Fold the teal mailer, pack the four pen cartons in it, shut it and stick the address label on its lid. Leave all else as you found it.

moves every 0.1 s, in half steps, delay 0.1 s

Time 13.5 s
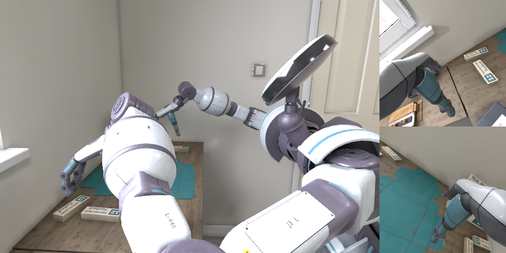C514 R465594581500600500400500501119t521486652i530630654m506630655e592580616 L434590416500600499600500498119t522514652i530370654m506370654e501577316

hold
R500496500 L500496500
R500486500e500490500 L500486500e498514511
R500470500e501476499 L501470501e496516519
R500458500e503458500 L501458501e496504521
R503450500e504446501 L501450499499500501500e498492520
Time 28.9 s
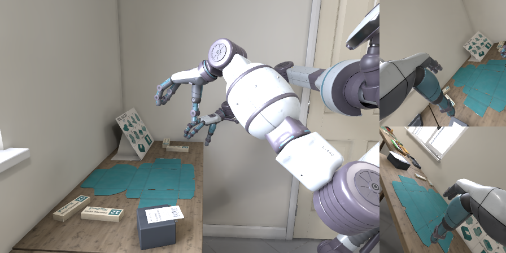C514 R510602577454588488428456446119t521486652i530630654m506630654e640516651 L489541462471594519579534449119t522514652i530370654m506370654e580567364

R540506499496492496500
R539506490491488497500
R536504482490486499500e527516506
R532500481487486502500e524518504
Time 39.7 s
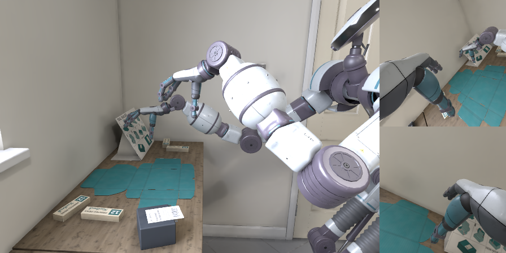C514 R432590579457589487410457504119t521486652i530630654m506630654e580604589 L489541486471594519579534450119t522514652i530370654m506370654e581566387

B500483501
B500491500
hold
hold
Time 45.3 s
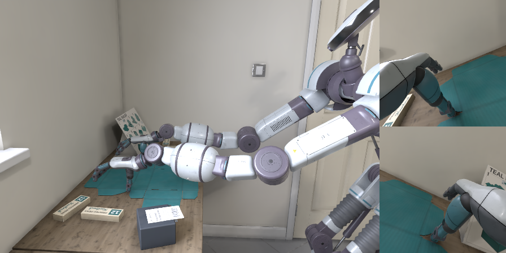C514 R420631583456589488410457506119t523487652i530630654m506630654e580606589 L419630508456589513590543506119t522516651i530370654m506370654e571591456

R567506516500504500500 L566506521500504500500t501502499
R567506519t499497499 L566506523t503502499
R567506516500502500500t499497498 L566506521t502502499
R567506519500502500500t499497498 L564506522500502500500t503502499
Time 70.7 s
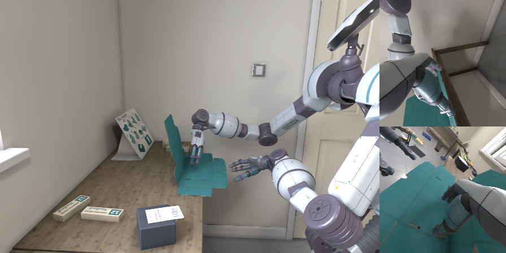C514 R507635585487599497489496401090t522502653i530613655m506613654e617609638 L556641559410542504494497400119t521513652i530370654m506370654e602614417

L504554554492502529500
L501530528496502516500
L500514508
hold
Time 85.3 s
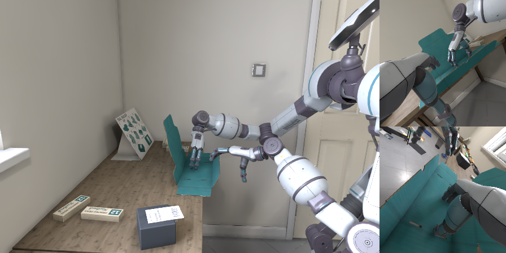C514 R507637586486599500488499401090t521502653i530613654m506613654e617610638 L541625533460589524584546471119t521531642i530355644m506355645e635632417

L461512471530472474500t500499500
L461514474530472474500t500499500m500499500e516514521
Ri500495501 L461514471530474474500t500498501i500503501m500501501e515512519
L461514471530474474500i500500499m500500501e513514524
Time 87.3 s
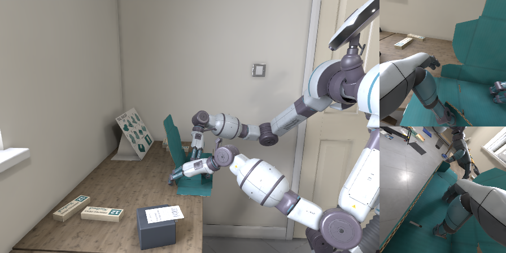C514 R507637586486599500488499401090t521503653i530613654m506613654e617609638 L498633525486579560597500523119t521528642i530355644m506355645e622633438

L491502527500528500500t501501500
L491504527500528500500t502501500
L492504526500528500500
L491506524500524500500
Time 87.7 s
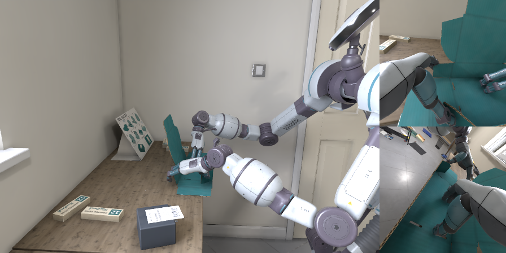C514 R507637586486599500488498401090t521503653i530613655m506613654e617609638 L498633530498579561600500503119t521529642i530355644m506355645e615628434

L491504519501518499500t502500500
L495504511501510499500
hold
L496506502
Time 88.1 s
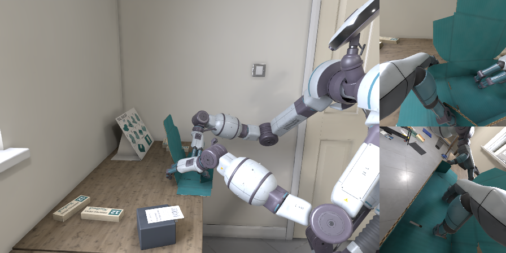C514 R507637586486599500488498401090t521503653i530613655m506613654e617609638 L498633533505579561600500492119t521529642i530355644m506355645e610625432

hold
Ri501497500
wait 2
L494506503
Ri500497500
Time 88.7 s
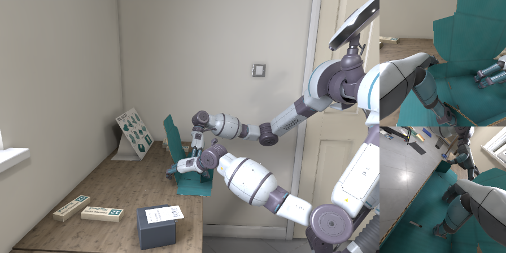C514 R507637586486599500488499401090t522503653i530613655m506613654e617609638 L498633533505579562600500492119t522529642i530355644m506355645e610625432

hold
Lt500500501
hold
Li500501501m500501501
L500504503i500505504m500504504
Ri500497501 L507504501t500499500i500508506m500508506
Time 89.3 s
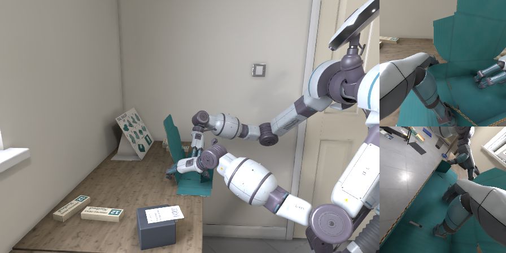C514 R507637586486599501488499401090t521503653i530613654m506613654e617609638 L498633533505579562600500492119t522530643i530355644m506355645e610625432

L511502502i500501500m500510507
L514502502m500511506
Rt504506501 L513502504m500511504
L513500501m500512502
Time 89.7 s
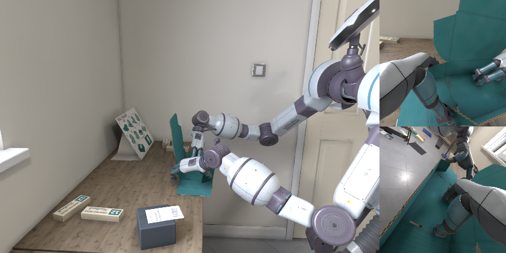C514 R507637586486599500488499401090t521503653i530613655m506613654e617609638 L501632533505579562600500492119t521529643i530357645m506368654e612626431

L513500501m500512501
L514500502t500496502i500502501m500502501
L511500505t500483506i500510504m500505501
L510500510t501471509i500518506m500509501
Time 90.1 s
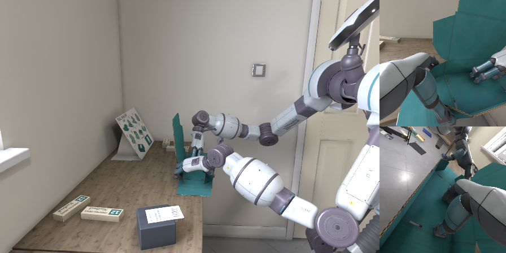C514 R507637586486599500488499401090t521503653i530613655m506613654e617609638 L504632533505579562600500492119t521527644i530358645m506374655e614627430

L507502513t502469508i500520506m500513501
L505504515t501477505i500518505m500514500
L501504520t500482503i500516505
L499504524t500491502
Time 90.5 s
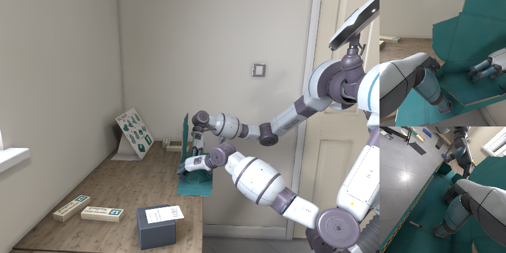C514 R507637586486599500488498401090t521503653i530612655m506613654e617609638 L506631534504579562600500493099t521499652i528373651m506386655e615628431

L501506525t502485505i501516507m500510499
Ri500499500 L501508528t503491504i502512506m500507499
L499510530t503486500i503517502
L499512530t503489498i503516500m500502499e490498510
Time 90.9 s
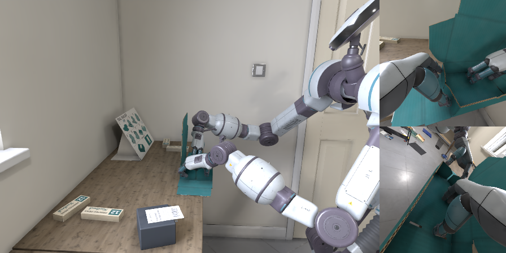C514 R507637585486599500488498401090t521502653i530612655m506613654e617610638 L506630536503579562600501494082t519491656i527380656m506396654e615628433

L498510528t502490498i503513499
Ri501499500 L496506521t502494499i501505499
L498506520t502489498i500510498m500501500
L496506519t501492498i500508498
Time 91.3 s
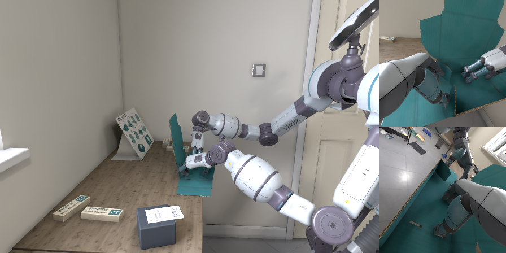C514 R507637586486599500488499401090t521503653i530613654m506613654e617610638 L507631541505579562600500492061t521479654i529398656m506397653e613628435

L496506519t501501499i500501499m500498500
L496504519t500510501i500493501m500496501
L496504519t500513501i501491501m500495501
Rt504505501 L496504519t500512501i501492501
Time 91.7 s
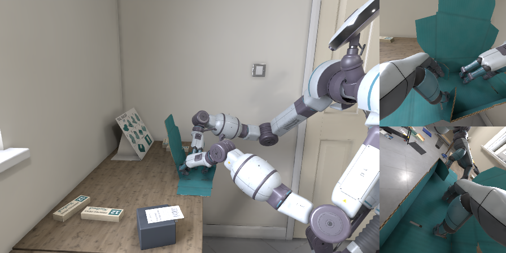C514 R507637586486599501488499401090t521503653i530613654m506613654e617609638 L507631544505579562600500492060t522478653i529400655m506395654e613628438

L498506517t500510500i500494500m500497500
L498506517t500508500
L496506519i500497500e492496503
Ri500498501 L496506519t501504500m500499500e486490495
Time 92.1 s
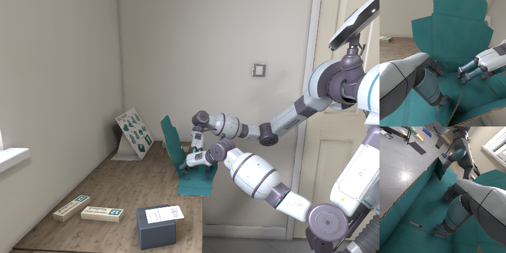C514 R507637586486599501488499401090t521503653i530613654m506613654e617610638 L507631547505579562600500492076t521489654i529393655m506391654e612628440

L495506517t501503500i500498500e483488489
L496504516e484488491
L498504517i500498499e489492498
L496504516
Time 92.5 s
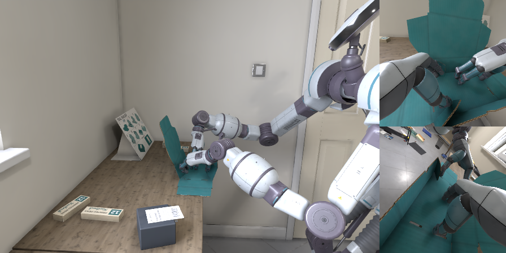C514 R507637586486599500488499401090t521503653i530613655m506613654e617610638 L508631550505579561600500492080t521491654i529392655m506391654e609626438

Ri500499500 Lt500502500m500499500
hold
hold
hold
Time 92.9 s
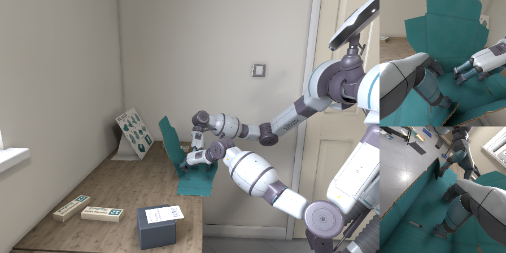C514 R507637586486599500488499401090t521503653i530613655m506613654e617609638 L508631552505579562600500492081t521492654i529391654m506390654e609626439

Rt504505500
hold
Rt504504500
hold
Rt504504501
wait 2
L494506483
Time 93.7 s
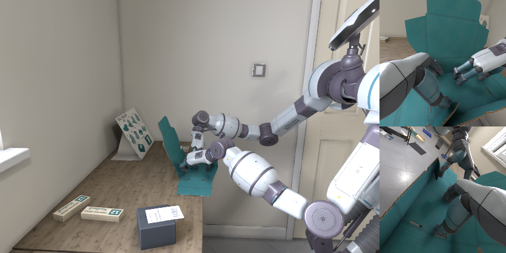C514 R507637586486599500488498401090t521503653i530613655m506613654e617610638 L508631552505579562600500492081t521492654i529391654m506390654e609626439

L492508462t500503499i500498500m500499500
L491508445t500504499i500497500m500497500
L491508442t500505499i500496500
L490508444t500504500
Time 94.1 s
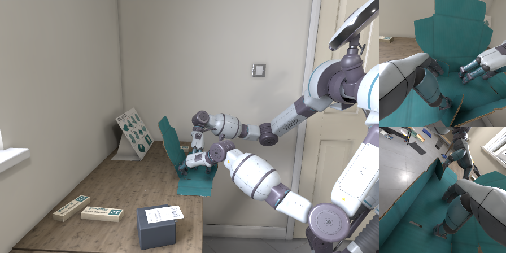C514 R507637586486599500488498401090t521503653i530613655m506613654e617610638 L507631544504579562600500492085t521495653i529389654m505388654e610626434

L491504442499502501500i500497500
Rt504504501i501499499 L502488436493510510500i500499500
L513468427488520522500e506468409
Rt504504502 L528450427481532532500t500499500
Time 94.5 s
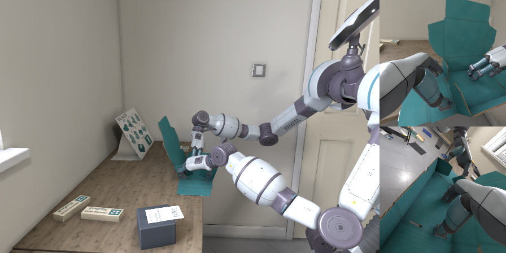C514 R507637586486599500488499401090t521503653i530613654m506613654e617610638 L507630531503581559599505488091t521498653i529386654m505387654e613624424

L536442432478540537500
Ri500499501 L541450445473544540500
Rt504505501 L540468458470544541500
Ri500500501 L540490472467544538500
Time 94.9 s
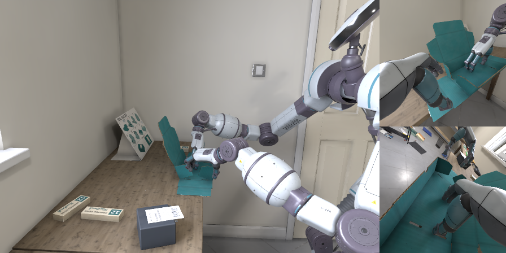C514 R507637586486599501488499401090t521503654i530613654m506613654e617610638 L516619516492590543585528456090t521497653i529387654m505387654e614611399

L541504483466544536500
L539514490466542536500
Rt504504500 L541516492466542536500
L541520492463542536500
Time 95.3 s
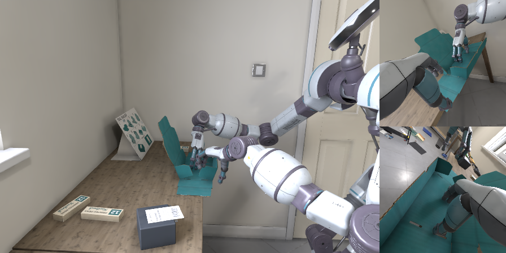C514 R507637586486599501488499401089t521503654i530613654m506613654e617610638 L523619512479594527563534430090t521497653i529387654m505387654e614604391

L541518489463542536500
Rt504503500 L541520489463542536500
L538520489464540535500
Ri500499501 L532524489464538535500
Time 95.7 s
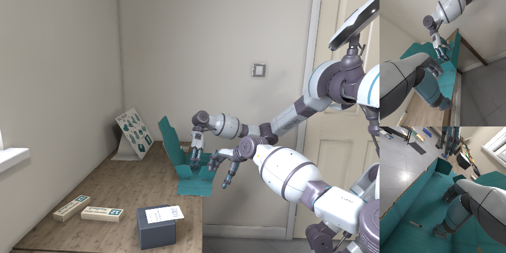C514 R507637586486599500488499401090t521503653i530613654m506613654e617610638 L532622509459591511531525408090t521497653i529387654m505387654e615597383

L524524489464538535500
L514526488463536534500
L505528489463532531500
L497530486461528529500
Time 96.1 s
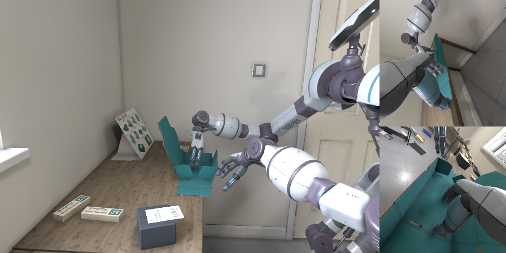C514 R507637586486599500488498401090t521503653i530613655m506613654e617610638 L536626506439579502502504400090t521497653i529387654m505387654e615591378

L494532486461528529500
L491530489463528531500
L490532488463528531500
Ri501500499 L491532486463526531500
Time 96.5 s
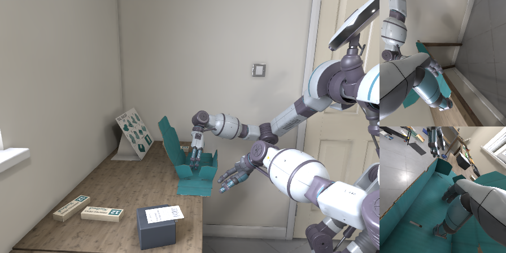C514 R507637586486599500488498401090t521503653i530613655m506613654e617610638 L535631503423564497485477404090t521497653i529387654m505387654e613588377

L490534485461526529500
Rt504503501 L491534486461528529500
L490532485463528531500
L488532483464526529500e497488494
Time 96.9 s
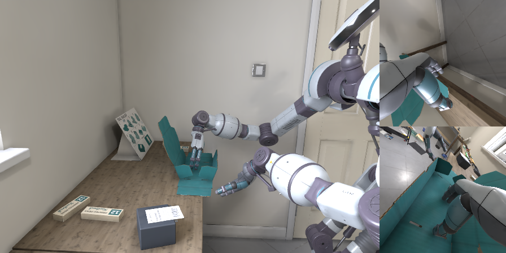C514 R507637586486599500488499401090t521503653i530613654m506613654e617610638 L533636499410544498476448418090t521497653i529387654m505387654e611586377

L488532483465526528500
L488526486470522524500
Ri500500501 L493522490477516519500
L494512495488508510500
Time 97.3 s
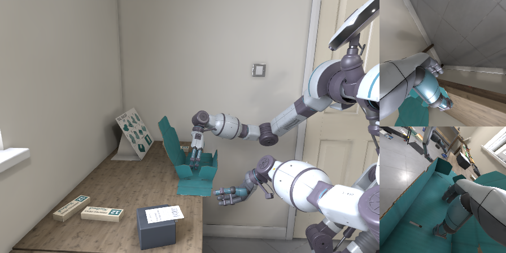C514 R507637586486599501488499401090t521503653i530613654m506613654e617610638 L531640496404527506475427437090t521497653i529387654m505387654e611584376

L496506499494504503500
hold
Rt504503501
hold
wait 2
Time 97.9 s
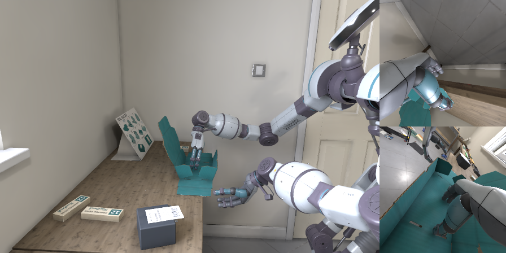C514 R507637586486599500488499401090t521503653i530613655m506613654e617610638 L531640496403524508476423440090t521497653i529387654m505387654e611584376

hold
L496502502
Ri500501500
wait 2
R499532501 L475504501
R499530501 L450504500
R499528501i500501499 L435502499
L435500499
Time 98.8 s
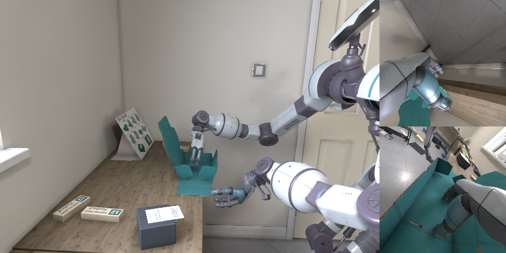C514 R507637586486599500488499401090t521503653i530613655m506613654e617609638 L527640496403524508476423440090t521497653i529387654m505387654e610583376

L445482497503502500500
L460462498
L474442498504500498500
Rt504502500 L482438502504498498500
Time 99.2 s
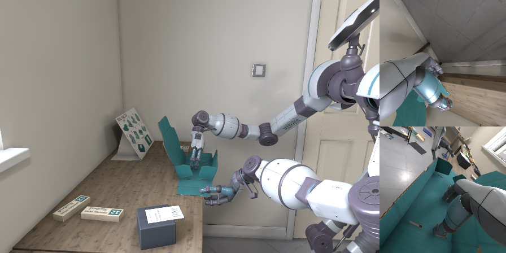C514 R507637586487599501488499401090t522503653i530614654m506613654e617609638 L516636495403524509476424439090t521497653i529387654m505387654e605579377

L466448504507496498500
Ri500500501 L451464506513496498500
Rt504502501 L456474506524494492500
L476476505534490488500
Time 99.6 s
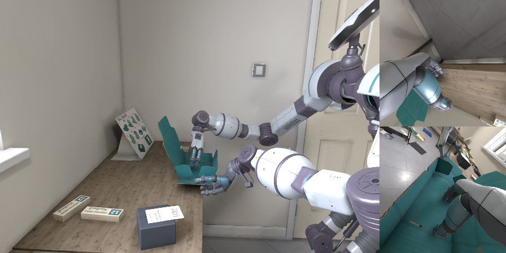C514 R507637586486599500488499401090t522503653i529614654m506613654e617609638 L509625495403524508476429434090t521497653i529387654m506386654e602574377

Rt503502501 L492478503538488486500
Ri501500500 L497478503541486486500e524506484
L500482506539486485500e524510487
L503482511539486485500
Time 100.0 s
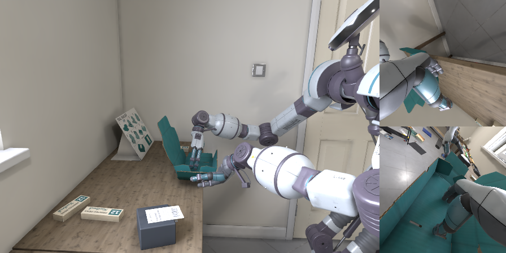C514 R507637586486599500488499401090t522503653i529613655m506613654e617610638 L508620496405532507477451416090t521497653i529387654m506387654e606575374

Ri502501500 L505484518539486485500
L505486524536484485500
Rt502502500 L507486528536484485500
L508486529536484485500
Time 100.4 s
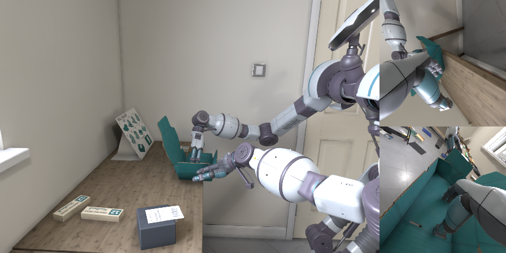C514 R507637586486599500488499401090t522503653i530613655m506613654e617610638 L510617498408539507482474405090t521497653i529387654m506387654e609580374

L507488528536482485500
Rt502502501 L508488529535482483500
Ri501500500 L509492531535480483500
L510496534534478485500
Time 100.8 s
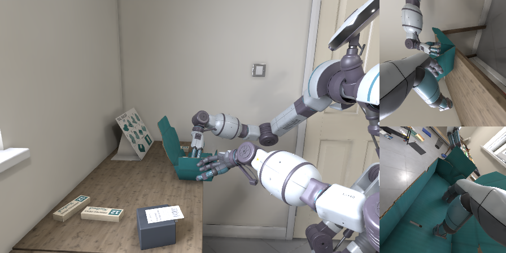C514 R507637586486599500487498401090t521503653i530613655m506613654e617610638 L512614504412548507492501400090t521497653i529387654m506387654e614591378

L512500536534476485500
L512500536532476483500
L512500536532476483500
L512500536531478485500
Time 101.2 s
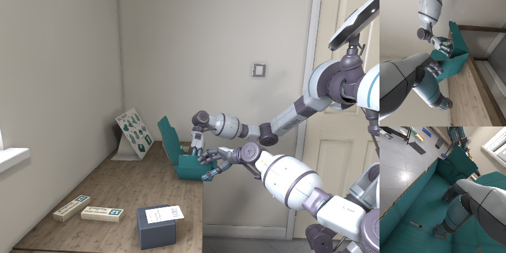C514 R507637586486599500487499401090t521503653i530613655m506613654e617610638 L515613510418556506509524403090t521497653i529387654m506388654e621607388

L512502536532478483500
L511500535532478483500
L510502534533480482500
L508502532533484482500i501500500
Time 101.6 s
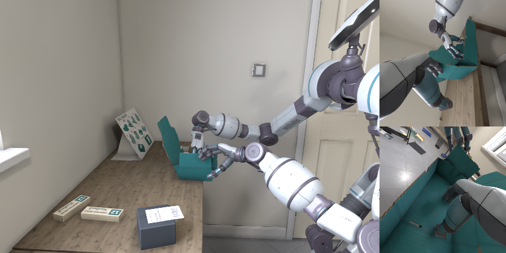C514 R507637586486599500487499401090t521503653i530613655m506613654e617610638 L519613518425565509530545416090t521497653i529387655m506387654e631625406

L508502532533486479500
Ri500499500 L507502531533486479500
L507504531533484479500i500499500
L507506531533484479500
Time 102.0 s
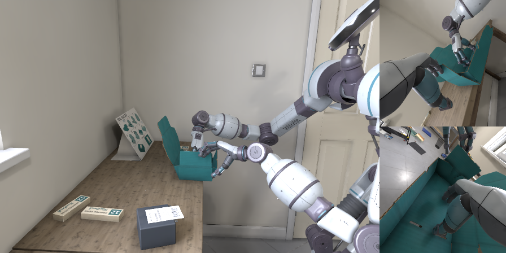C514 R507637586486599500487499401090t521503653i530613655m506613654e617610638 L521613524433572518545558432089t521497653i530388655m506387654e639634420

L507504531533484479500
L507502531533486479500i500499500
Rt503502500 L507504531535486478500
L508506535533486479500e536522567
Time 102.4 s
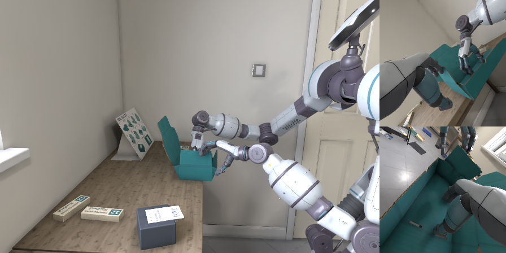C514 R507637586486599500488499401090t521502653i530613654m506613654e617610638 L523614529441576528559564450089t521497653i530387655m506387654e645640432

L507514548522490485500e511510538
L503522561511496491500e483498512
L502536562497506492500i501499500e462490491
L499546554488516492500e447484480
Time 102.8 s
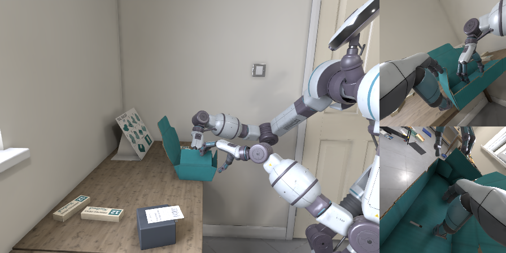C514 R507637586486599500488499401091t521502653i530613654m506613654e617610638 L525616538447576537569564466090t521497653i529386655m506387654e648643441

Rt503503501 L497554538481520491500e444480469
L495552526484520491500i501502500
Ri500499501 L495536511490512493500
hold
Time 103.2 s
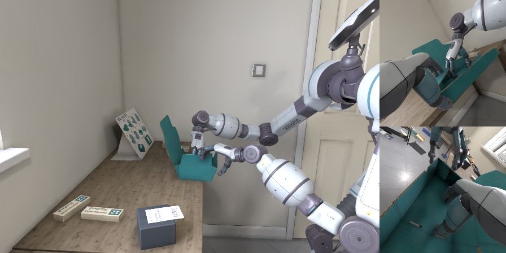C514 R507637586486599500488499401091t521502653i530613654m506613654e617609638 L526625546455582535567557452091t521497653i530384654m505386654e637639436

L497518506497502494500i501504501
Ri501499500 Li501506501m501502501
Li501507501
L496504499498500496500i501507501m501503501
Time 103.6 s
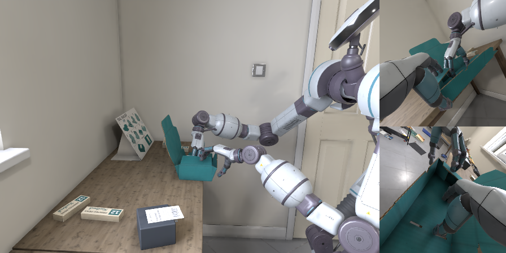C514 R507637586486599500488498401090t521502653i529613655m506613654e617610638 L526625546456582536567557452092t521497653i530383654m505385654e638639436

L495486490503494500500i501508501
Rt504504500i501500500 L495472473510486504500i500508501m501503501
L496466452517478505500i500507501m500501500
L495474432523474505500m500499500
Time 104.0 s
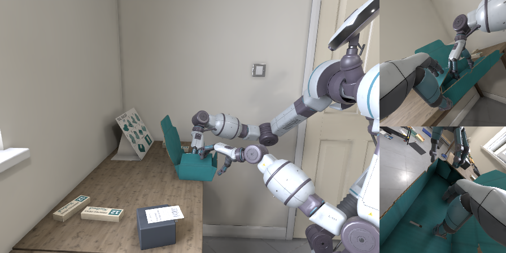C514 R507637586486599500488499401090t521503653i530614655m506613654e617610638 L526621543452579537568561459088t521497653i531389655m506388655e641640437

L492486424524472506500i500502500e588520517
Ri501498500 L492502421523472505500e579514498
L492514421521474504500i499499500e575510496
Rt503503501 L492528424520478502500i499498500e574508503
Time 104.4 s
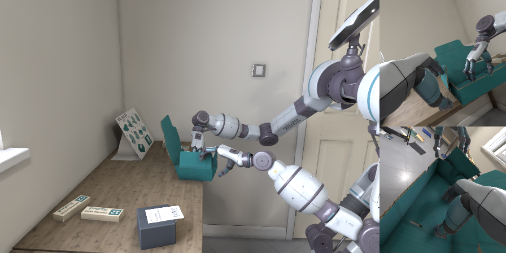C514 R507637586486599500488498401091t521503653i530614655m506613654e617610638 L525618528442571540572568483087t521497653i530392655m506387655e656644439

L491542428516482501500i499496500
Ri500498500 L492546438511486500500i500496499
L491544448507488498500
Rt503504501 L492530465506490500500
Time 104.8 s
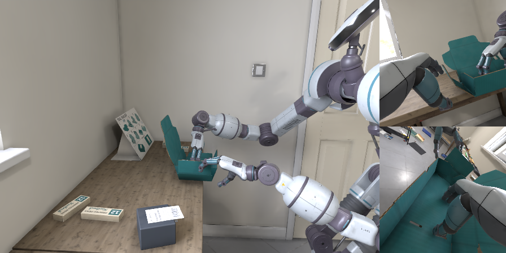C514 R507637586486599500488498401091t521502653i530613654m506613654e617610638 L524625514438567541572569498089t521497653i530388655m506387655e669645438

L495516485
hold
Rt504504502i500498501 L496504502499500499500
hold
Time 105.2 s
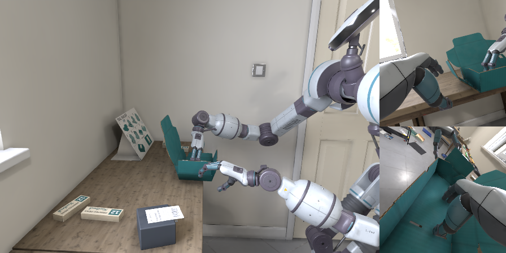C514 R507637586486599500488499401091t521502653i530614654m506613654e617610638 L523628511436566540572569502090t521497653i530387654m506387655e674645440

hold
R500506503
R499482504491502497500 L497502503
R498460511484514493500t504503500
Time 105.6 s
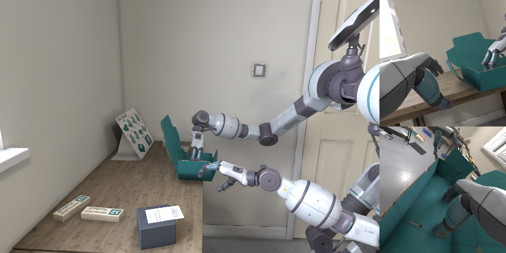C514 R507637586487599500488498401088t522504655i530612655m506613654e617609638 L523628511437566540573569501090t521497653i530387654m506387655e673645440

R499446518477526489500t499500499i500501499
R501458525473538485500t497497498
R501472528471544481500t497497499
R499482530470546480500i500501500
